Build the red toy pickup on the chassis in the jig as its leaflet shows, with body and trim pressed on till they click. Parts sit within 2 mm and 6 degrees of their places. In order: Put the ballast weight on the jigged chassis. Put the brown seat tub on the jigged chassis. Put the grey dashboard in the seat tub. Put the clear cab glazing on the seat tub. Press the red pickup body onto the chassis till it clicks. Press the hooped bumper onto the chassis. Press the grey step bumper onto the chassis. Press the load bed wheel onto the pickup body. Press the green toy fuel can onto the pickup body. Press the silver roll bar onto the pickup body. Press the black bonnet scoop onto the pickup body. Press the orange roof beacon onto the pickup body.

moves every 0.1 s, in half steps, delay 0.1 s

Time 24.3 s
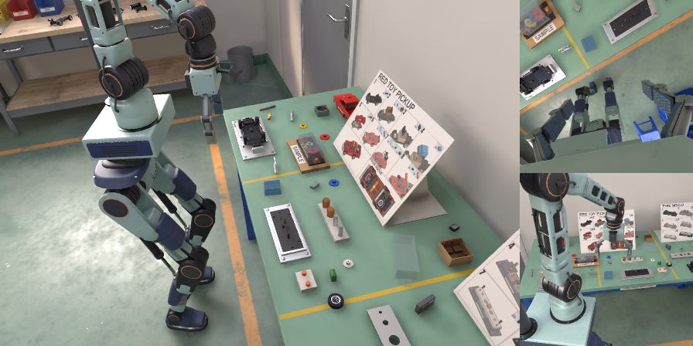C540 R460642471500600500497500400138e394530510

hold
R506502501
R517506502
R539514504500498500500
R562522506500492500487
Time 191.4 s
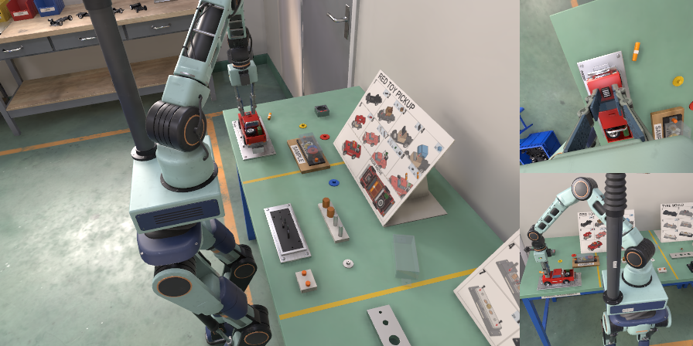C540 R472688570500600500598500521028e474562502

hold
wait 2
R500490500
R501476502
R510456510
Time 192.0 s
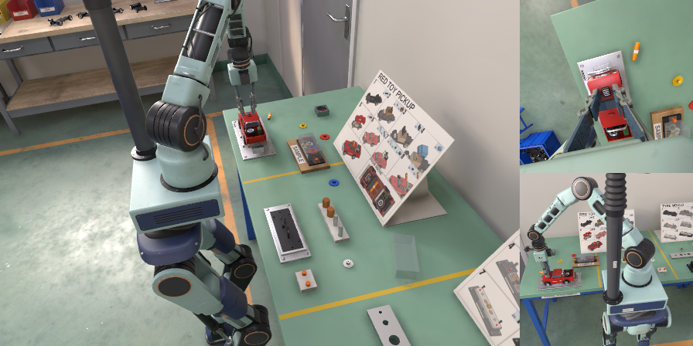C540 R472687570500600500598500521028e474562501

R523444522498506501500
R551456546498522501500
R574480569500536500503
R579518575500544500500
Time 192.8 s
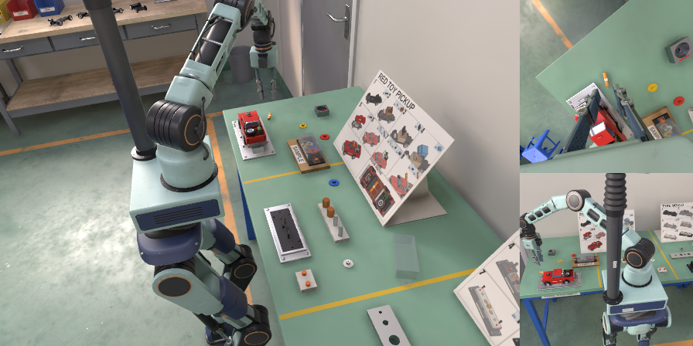C540 R492684590499600498599501486031e478579512

R501536502
R500518500
R500506500
hold
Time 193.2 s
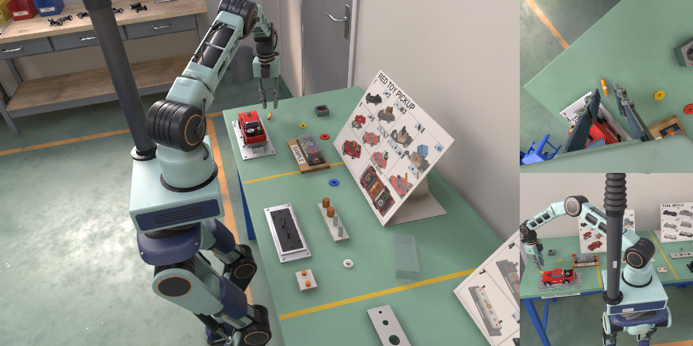C540 R493693591499600499599500485031e479584514

hold
hold
R497510500
R496522498
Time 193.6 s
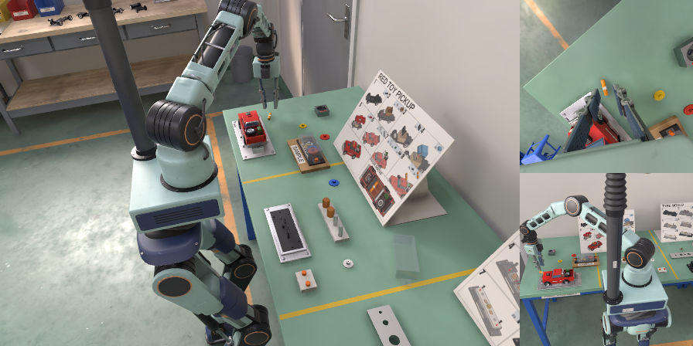C540 R493693591500600500599500485031e479584514

R492536496
R492544496500502500500
R493538498
R497526500
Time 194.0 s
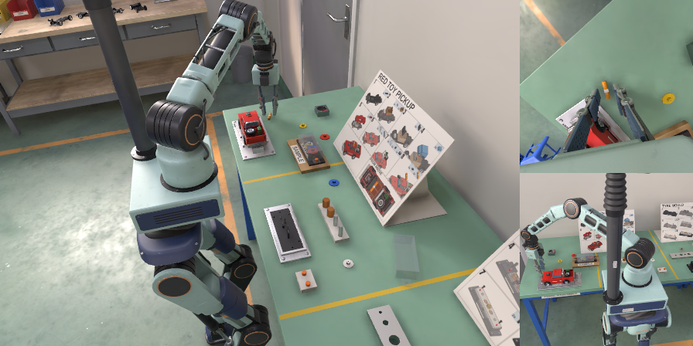C540 R492702590500600499599500484031e479587515

R500512500
hold
hold
R500500500500500500469
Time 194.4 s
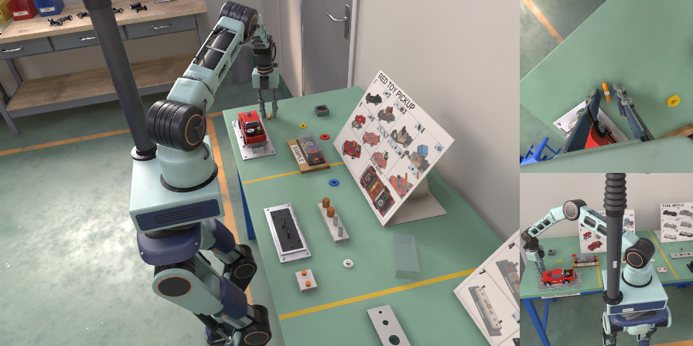C540 R492704590500600500599500484031e479589516

R500500500
hold
hold
hold
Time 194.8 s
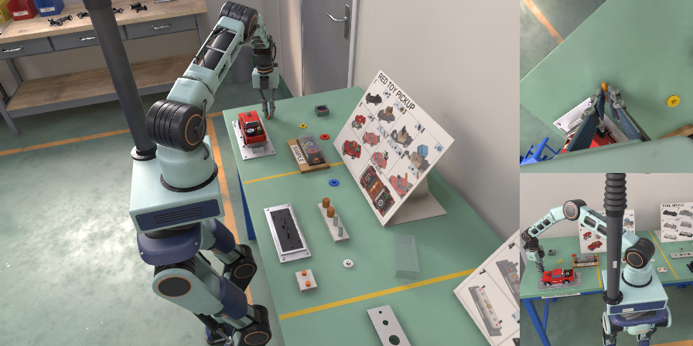C540 R492704590500600500599500484009e479589516

hold
hold
hold
R500488500
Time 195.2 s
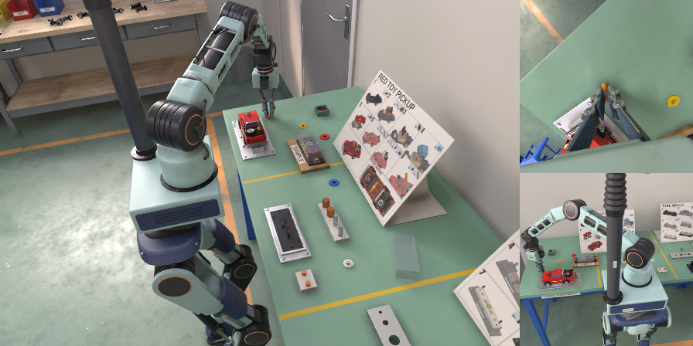C540 R492704590500600500599500484009e479589516

R500472500
R499448498
R499426498500502500500
R495404491500512500500
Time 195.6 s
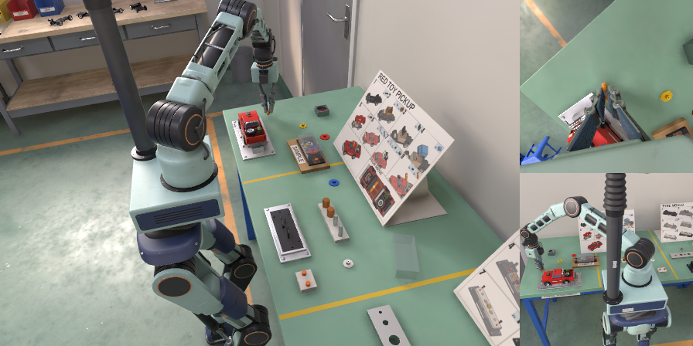C540 R491696590500600500599500484009e479585515

R489396480498526501500
R486414470498544501500
R482442466498558501500
R478462461500564500500
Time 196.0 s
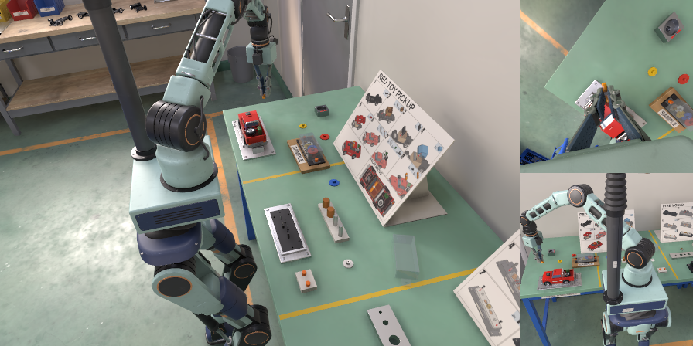C540 R489676585499600500591501459009e475570508

R476472455500566500500
R472484450498564501500
R471494449498564501500
R470500444500564500500
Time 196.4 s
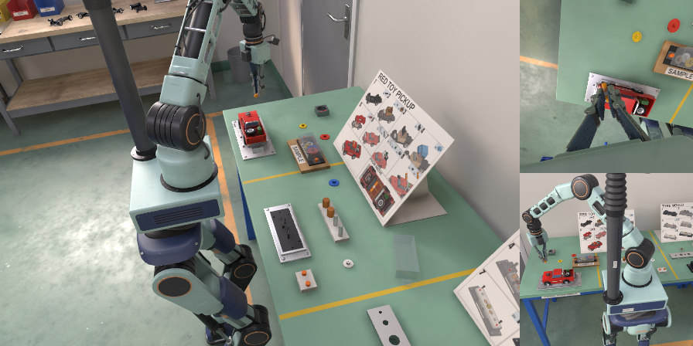C540 R484671575499600500561501421009e469559501

R469504443500560500500
R470518444498546501500
R473532447498530501500
R483536467498516501500
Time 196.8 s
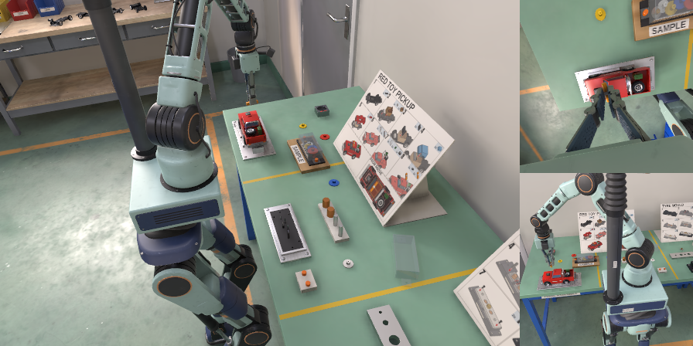C540 R476675561499600500523501403009e461550494

R494528489
R499518498
hold
hold
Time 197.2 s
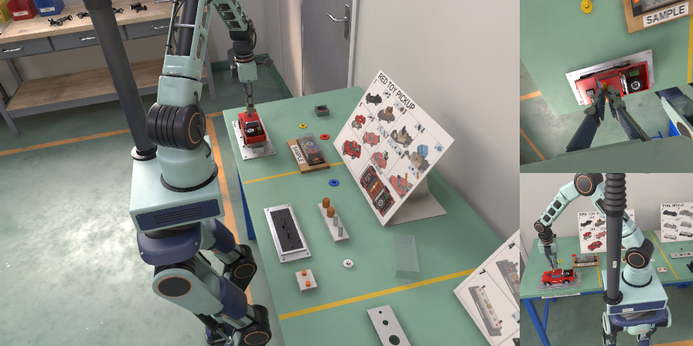C540 R476679560499600500520500402009e461551495

hold
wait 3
R500502500
R497506500
R496508498
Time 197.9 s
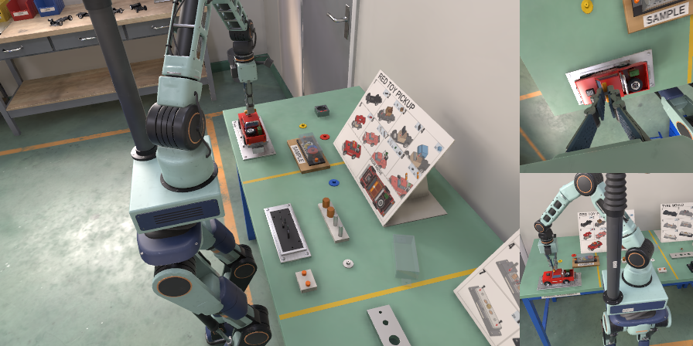C540 R475679560499600500521500402009e461551495

R497510497500498500500
R497510497
R499510498
R500510500
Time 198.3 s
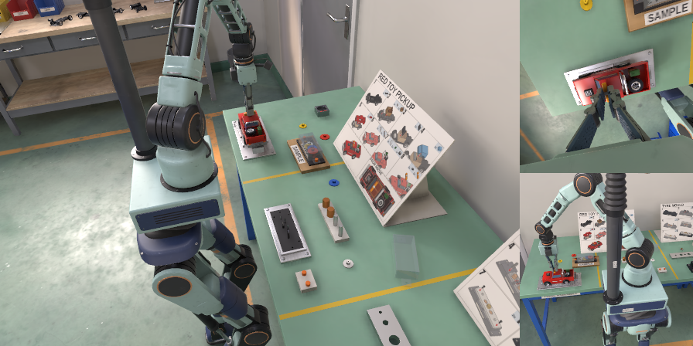C540 R475681559499600500521500402009e461552496

R500512500
R500512500
R501514502
R501514502
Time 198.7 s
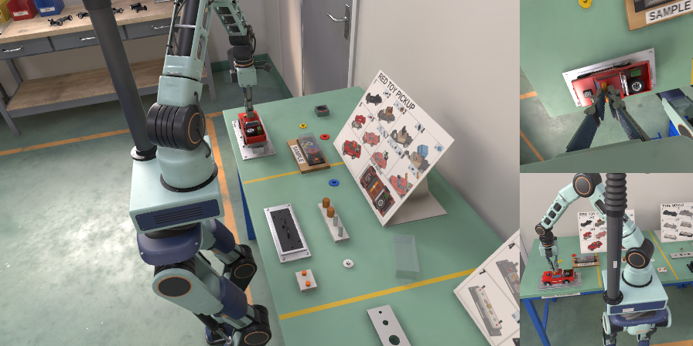C540 R475683559499600500521500402009e462553497

R501518502
R501522502
R501528502
R501502502
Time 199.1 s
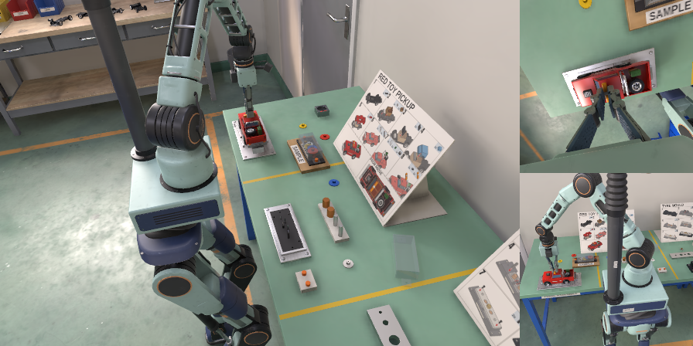C540 R475683559499600500521500402009e462553497

hold
hold
hold
hold
